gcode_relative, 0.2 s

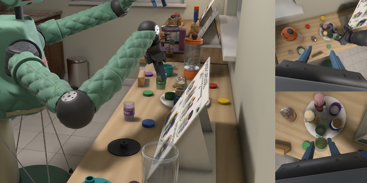R 671 -376 126, 30 4 -95, 14 -99 0, 43. L 713 -170 404, 25 -33 -91, -80 -61 0, 61. Camera 307 -1674 575, 18 91 -36, 98 -20 0

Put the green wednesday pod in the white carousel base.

T1 G91 G1 X29.3 Y3.4 Z5.5 A0.1 B0.0 C-1.9 S33.2
T2 G91 G1 X-0.3 Y0.1 Z0.2
